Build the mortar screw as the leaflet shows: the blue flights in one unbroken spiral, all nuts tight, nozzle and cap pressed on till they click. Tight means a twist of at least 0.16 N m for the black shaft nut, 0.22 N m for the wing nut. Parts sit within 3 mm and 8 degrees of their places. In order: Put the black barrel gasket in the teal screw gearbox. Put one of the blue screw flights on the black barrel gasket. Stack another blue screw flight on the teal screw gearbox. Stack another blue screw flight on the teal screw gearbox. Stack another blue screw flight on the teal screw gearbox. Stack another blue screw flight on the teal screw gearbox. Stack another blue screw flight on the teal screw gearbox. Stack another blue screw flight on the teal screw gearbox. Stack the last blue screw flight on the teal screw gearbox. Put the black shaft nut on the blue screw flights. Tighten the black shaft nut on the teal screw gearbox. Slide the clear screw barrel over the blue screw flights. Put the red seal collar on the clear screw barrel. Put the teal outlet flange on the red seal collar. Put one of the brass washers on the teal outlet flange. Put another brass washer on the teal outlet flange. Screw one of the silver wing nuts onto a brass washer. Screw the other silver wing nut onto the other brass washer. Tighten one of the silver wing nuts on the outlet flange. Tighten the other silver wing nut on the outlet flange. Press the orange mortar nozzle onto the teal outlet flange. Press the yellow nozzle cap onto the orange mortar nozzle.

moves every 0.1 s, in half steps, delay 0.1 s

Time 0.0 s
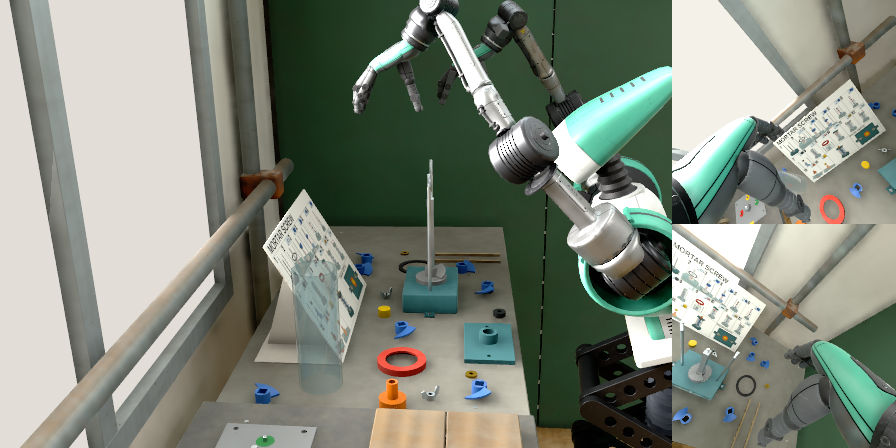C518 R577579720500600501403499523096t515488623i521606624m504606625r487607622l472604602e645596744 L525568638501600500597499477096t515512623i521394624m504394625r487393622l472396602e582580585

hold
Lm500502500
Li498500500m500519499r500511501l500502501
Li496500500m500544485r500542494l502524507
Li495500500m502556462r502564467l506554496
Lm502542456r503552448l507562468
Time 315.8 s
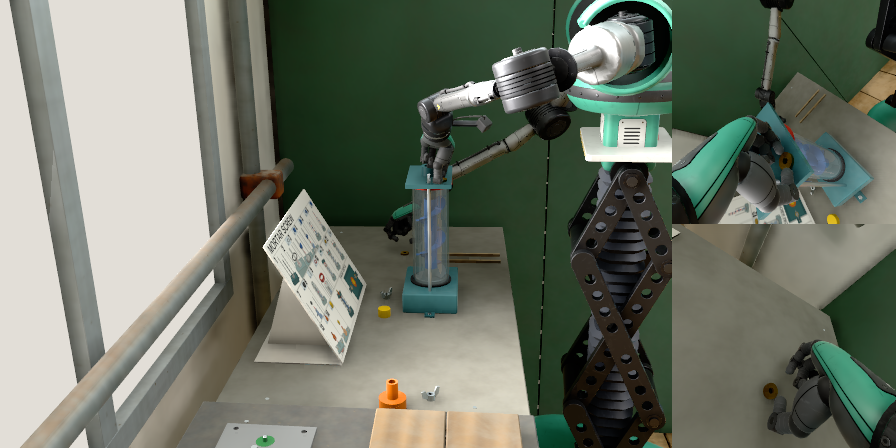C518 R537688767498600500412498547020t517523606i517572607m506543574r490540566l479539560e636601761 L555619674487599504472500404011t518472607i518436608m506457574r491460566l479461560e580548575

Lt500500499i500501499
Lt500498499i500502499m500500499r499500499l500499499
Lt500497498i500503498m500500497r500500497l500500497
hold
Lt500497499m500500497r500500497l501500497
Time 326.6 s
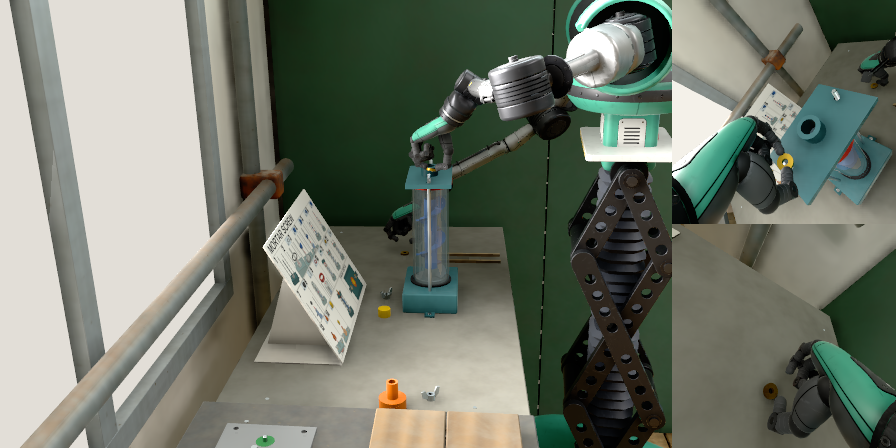C518 R537688767498600500412498547020t517523606i517572607m506543574r490540566l479539560e636601761 L549612672499600495586499449008t518470607i518438608m507456564r490458557l479460552e579551577

hold
hold
hold
hold
hold
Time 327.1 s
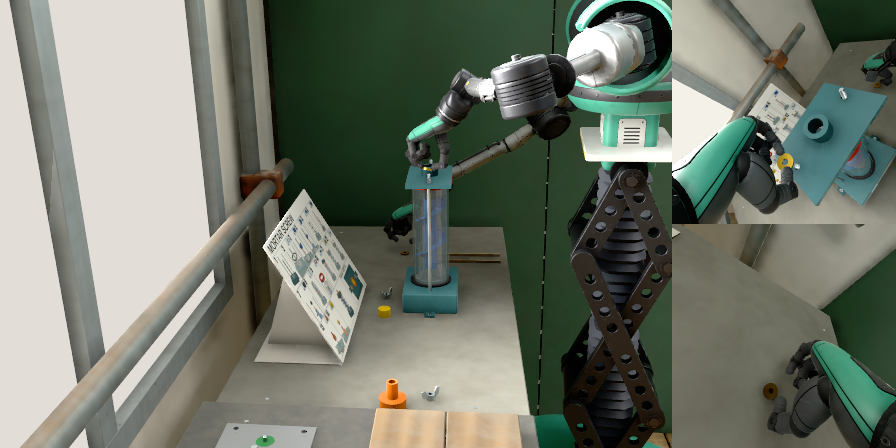C518 R537688767498600500412498547020t517523606i517572607m506543574r490540566l479539560e636601761 L547612671499600495586499449009t518470607i518438608m507455563r490458556l478459551e579551576

L502502500
hold
hold
hold
L500502498509500494500
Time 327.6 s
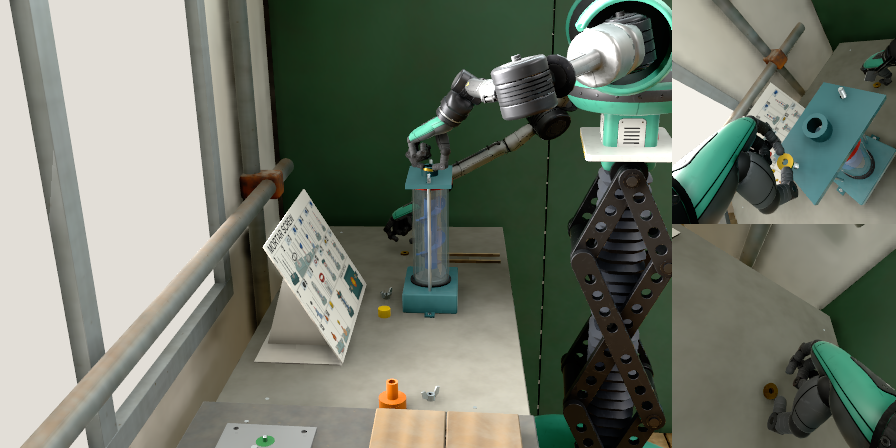C518 R537688767498600500412498547020t517523606i517572607m506543574r490540566l479539560e636601761 L548612671499600495586499449009t518470607i518438608m507455563r490458556l478459551e579551576

L501506496518500490500
L499506494524500486500
L499504496524500486500
L498500499524500486500
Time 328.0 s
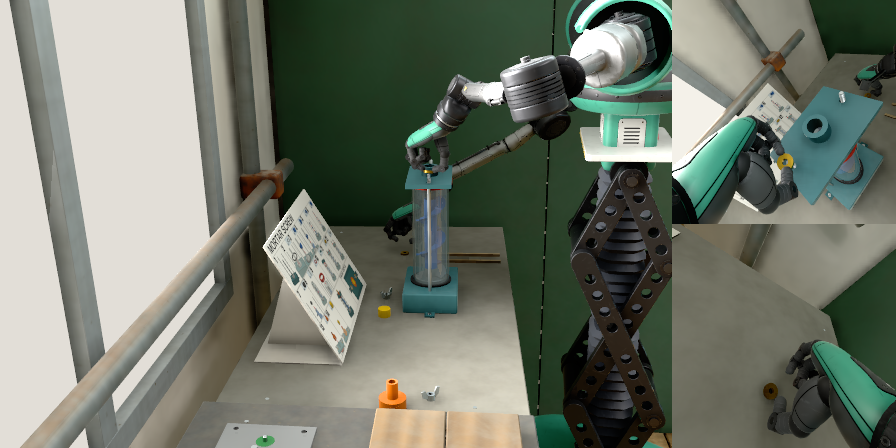C518 R537688767498600500412498547020t517523606i517572607m506543574r490540566l479539560e636601761 L548613670508599509586498449009t518470607i518438608m507455563r490458556l478459551e584551571

L498500500522500489500
L498500500515500492500
hold
L500498500502500500500
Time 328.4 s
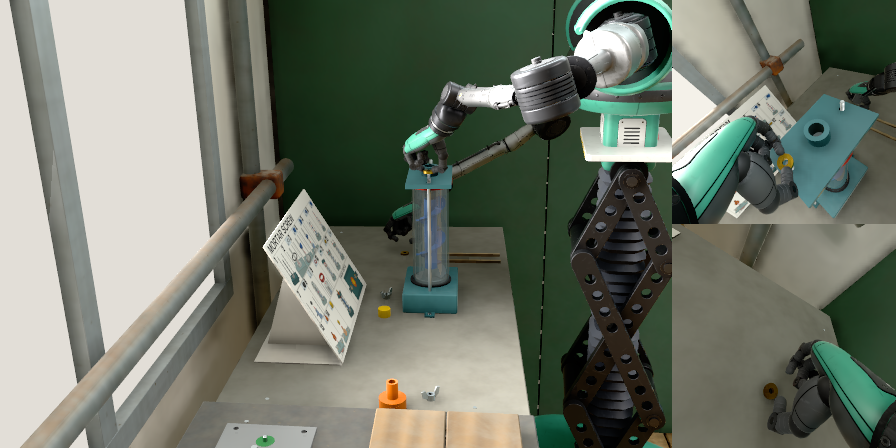C518 R537688767498600500412498547020t517523606i517572607m506543574r490540566l479539560e636601761 L548613671513597519586499449009t518470607i518438608m507455563r490458556l478459551e587551568

hold
L500500502
L500502502
L502504501
L502506500
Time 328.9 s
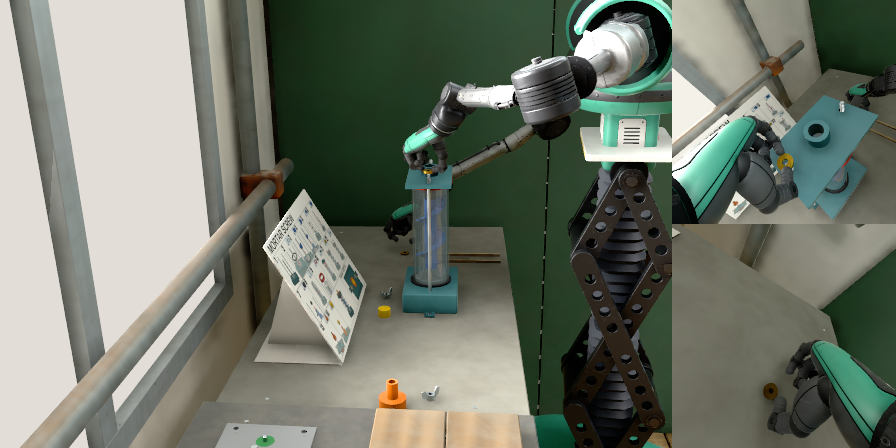C518 R537688767498600500412498547020t517523606i517572607m506543574r490540566l479539560e636601761 L548613671513597520586499449009t518470607i518438608m507455563r490458556l478459551e587551568

L502508500
L500510500
L500510500
L500510500
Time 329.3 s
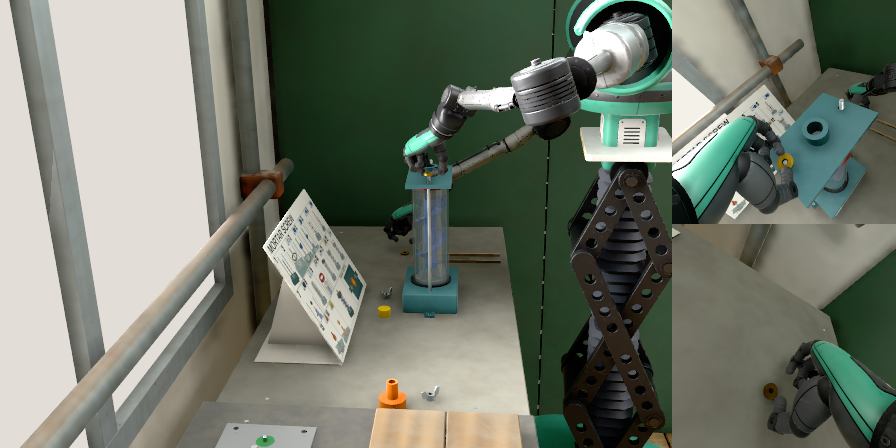C518 R537688767498600500412498547020t517523606i517572607m506543574r490540566l479539560e636601761 L548615671513597520586499449009t518470607i518438608m507455563r490458556l478459551e587552569

L500510500
L500510500
L500508500
L502508500
